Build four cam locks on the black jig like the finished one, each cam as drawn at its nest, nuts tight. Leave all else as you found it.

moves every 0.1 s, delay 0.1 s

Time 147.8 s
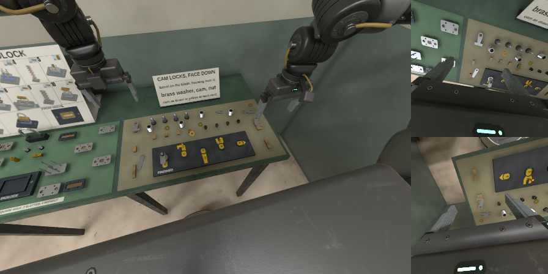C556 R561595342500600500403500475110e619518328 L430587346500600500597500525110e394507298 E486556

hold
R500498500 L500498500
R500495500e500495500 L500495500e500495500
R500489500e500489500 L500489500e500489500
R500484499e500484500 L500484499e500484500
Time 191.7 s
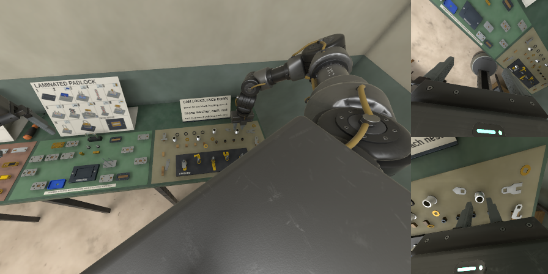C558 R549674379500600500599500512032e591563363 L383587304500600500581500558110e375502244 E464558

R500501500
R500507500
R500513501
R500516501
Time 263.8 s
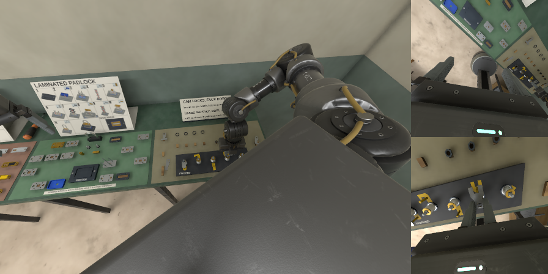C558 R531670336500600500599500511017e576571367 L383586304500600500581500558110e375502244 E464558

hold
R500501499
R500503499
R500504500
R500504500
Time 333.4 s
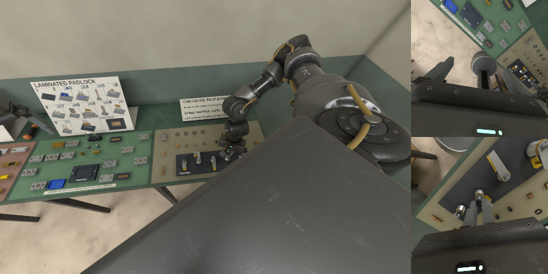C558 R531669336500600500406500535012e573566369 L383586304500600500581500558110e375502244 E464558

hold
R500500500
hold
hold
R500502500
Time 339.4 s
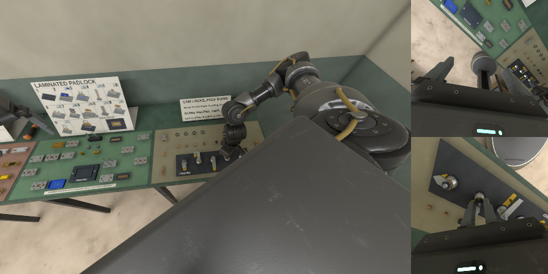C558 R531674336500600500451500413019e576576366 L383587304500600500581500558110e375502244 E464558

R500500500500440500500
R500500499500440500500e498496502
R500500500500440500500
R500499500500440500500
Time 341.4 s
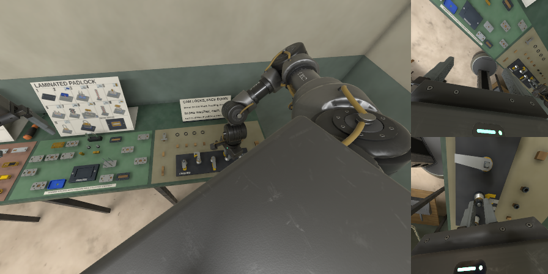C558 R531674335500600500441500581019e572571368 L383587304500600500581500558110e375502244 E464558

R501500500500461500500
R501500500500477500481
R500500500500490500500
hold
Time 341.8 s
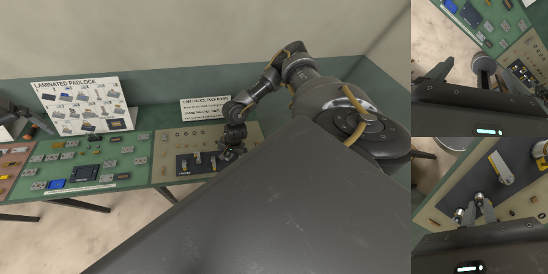C558 R531674336500600500406500533019e572570368 L383587304500600500581500558110e375502244 E464558

hold
hold
hold
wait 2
R500500500500511500500
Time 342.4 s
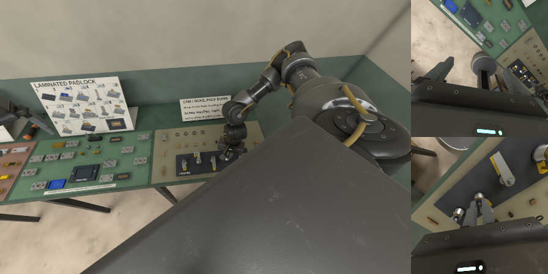C558 R531674336500600500405500531012e572570368 L383587304500600500581500558110e375502244 E464558

R500500500500524500500e500500500
R500500500500539500500
R500500500500552500500e502501500
R500500500500559501500
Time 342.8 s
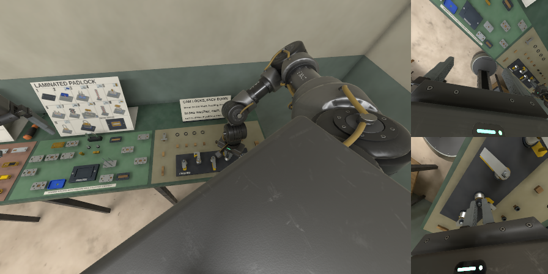C558 R531674336500600500420500560012e572571368 L383587304500600500581500558110e375502244 E464558

R500500500500560501500
R500500500500559500500e501501499
R499500500500560500500
R499500500500560500500
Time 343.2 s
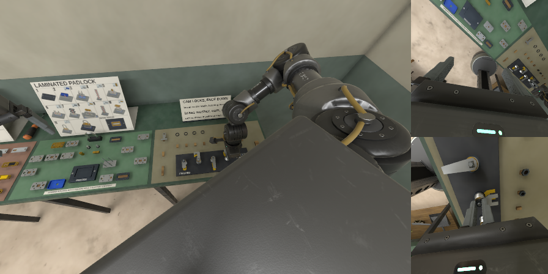C558 R531674335500600500494500600012e573571368 L383586304500600500581500558110e375502244 E464558

R499500500500560500500
R500500500500560500500e500501499
R500500501501561500500
R500500501501561500500
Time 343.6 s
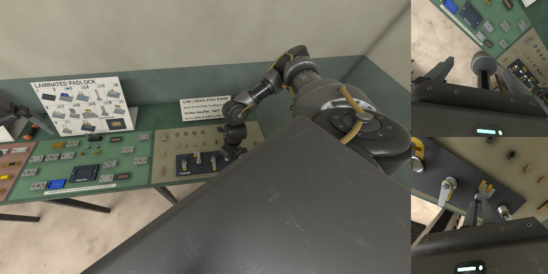C558 R531674335500600499573500568012e574572367 L383587304500600500581500558110e375502244 E464558

R500501501500560500500
R500501500500559500500e502503499
R500501500500560500500
R500501500500560500500e499501500
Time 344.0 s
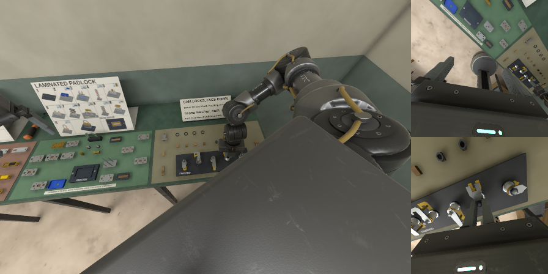C558 R531674336500600500597500476012e575574367 L383587304500600500581500558110e375502245 E464558

R500501500500560500500
R500501501500560500500
R500501501500560500500
R500501500500560500500
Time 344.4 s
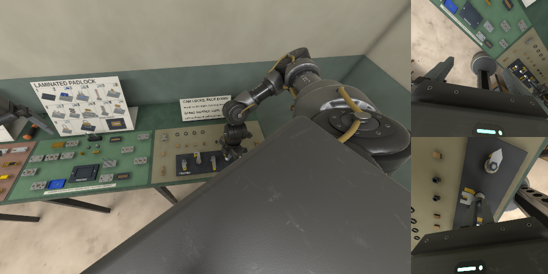C558 R531674335500600500552500414012e576574367 L383586304500600500581500558110e375502244 E464558

R500501500500560500500e499501499
R500501500500560500500
R500501500500557500500
R500501500500546500500
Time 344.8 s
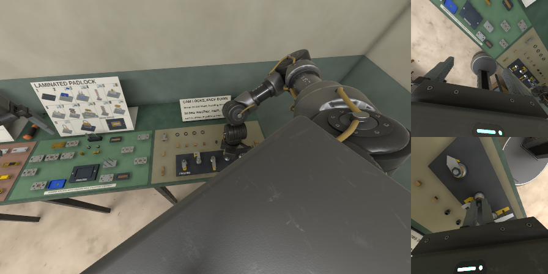C558 R531674335500600500457500410012e577576366 L383587304500600500581500558110e375502244 E464558

R500501500500532500500
R500501500500517500500
hold
hold
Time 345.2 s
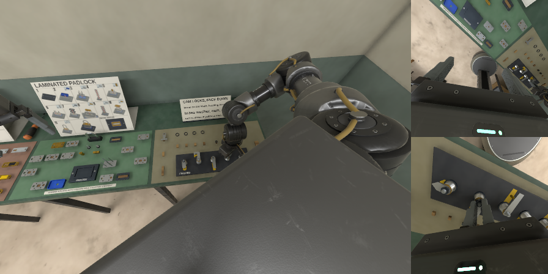C558 R531674336500600500426500433012e577576366 L383587304500600500581500558110e375502244 E464558

R500501500500499500510
R500501500500499500507
hold
hold
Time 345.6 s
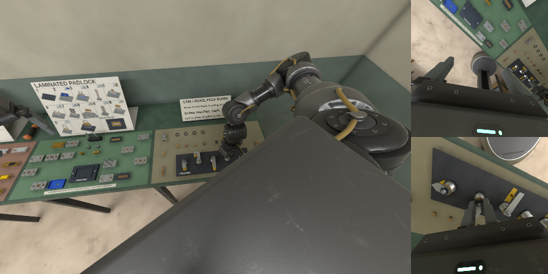C558 R531674336500600500425500434022e577576365 L383587304500600500581500558110e375502244 E464558

R501499500500497500500
R501499499500482500500e498496502
R500500499500464500500
R499500500500451500500
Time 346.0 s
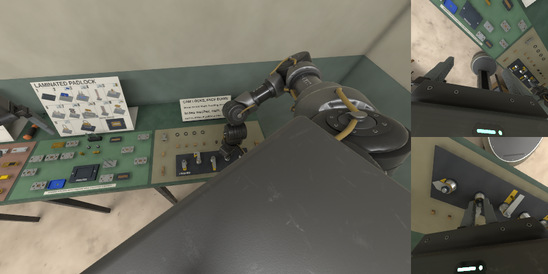C558 R531674335500600500438500421019e576575366 L383586304500600500581500558110e375502244 E464558

R500500500500444500500
R500500500500441500500
R500500500500440500500e497496502
R500500500500440500500
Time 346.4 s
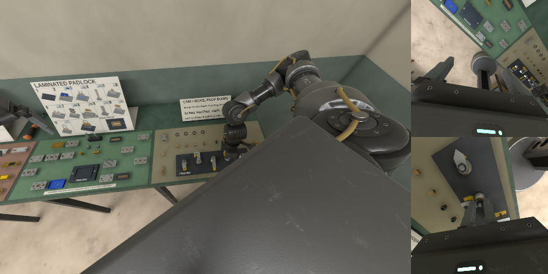C558 R531674335500600500516500401019e576575366 L383586304500600500581500558110e375502244 E464558

R500499500500440500500
R500500499500440500500
R500500500500439500500e497497502
R500500500500440500500
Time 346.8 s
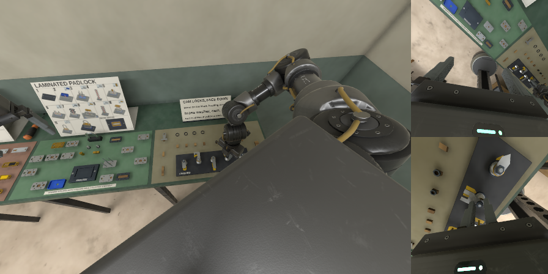C558 R531674336500600500580500440019e576575366 L383587304500600500581500558110e375502244 E464558

R500499500500440500500
R500500500500441500500e498497502
R500500500500440501500
R500500500500440501500
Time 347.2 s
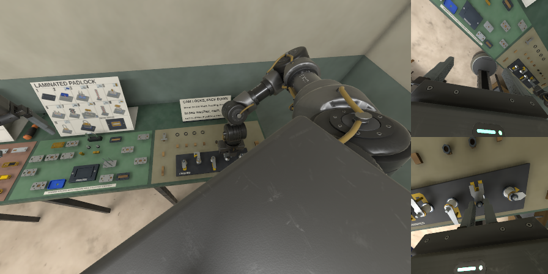C558 R531674336500600500594500535019e574573367 L383587304500600500581500558110e375502244 E464558

R501500499500440500500e497496502
R501500500500440500500
R499499500500442500500
R500499500500446500500
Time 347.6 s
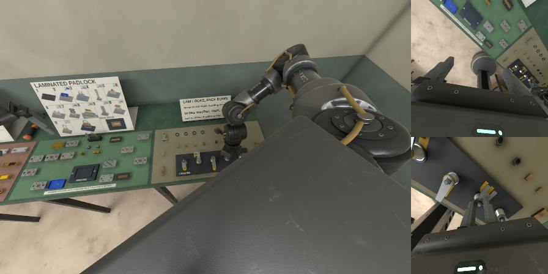C558 R531674336500600500533500594019e573572368 L383587304500600500581500558110e375502244 E464558

R500500500500454500481
R500500500500473500500e497498501
hold
hold
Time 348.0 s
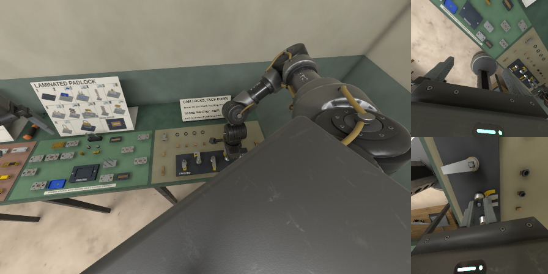C558 R531674336500600500481500598019e573571368 L383587304500600500581500558110e375502244 E464558

R500500500
hold
R500500500500503500500
R500500500500518500500
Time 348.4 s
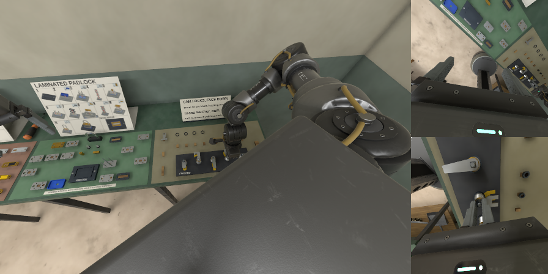C558 R531674335500600500481500598012e572571368 L383587304500600500581500558110e375502244 E464558

R500500500500536500500
R500500500500549500500
R500500500500556500500e501501499
R500500500501560500500
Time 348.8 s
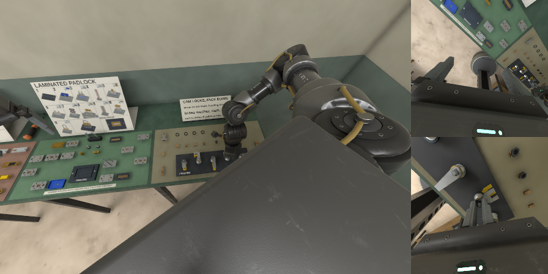C558 R531674335500600499535500594012e573572368 L383587304500600500581500558110e375502244 E464558

R500500500501560500500
R500500500500560500500e503502499
R500500500500560500500
R500500500500560500500
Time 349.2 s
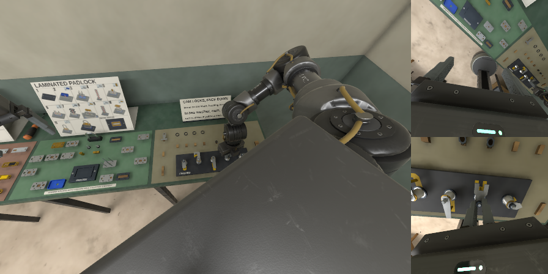C558 R531674335500600500595500532012e574573367 L383587304500600500581500558110e375502244 E464558

R500501501501560500500e502503499
R500501501501559500500
R500500500500560500500
R500501500500561500500e500502499
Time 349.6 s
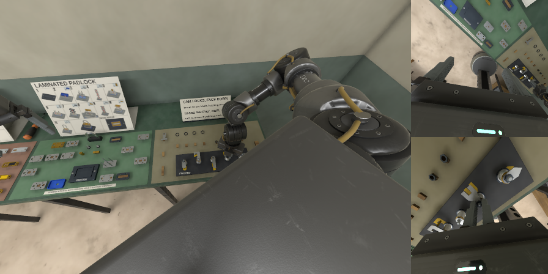C558 R531674336500600500585500447012e575574367 L383587304500600500581500558110e375502245 E464558

R500501500500560500500
R500501500500559500500
R500501500500559500500e501502499
R500501501500559500500
